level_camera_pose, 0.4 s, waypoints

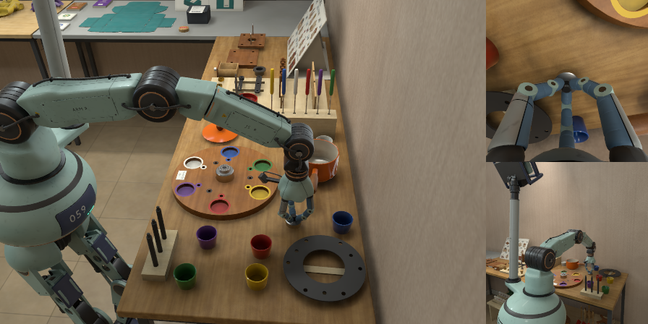R 116 853 838, 0 100 0, 77 0 64, 10, tips 0 -14 146, 11 7 146, -11 6 146. Base. Camera 882, -2 62 79, 100 3 0
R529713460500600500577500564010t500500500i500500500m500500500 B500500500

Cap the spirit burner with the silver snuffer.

R506698481500600500577500564000t500511494i486491491m515492490
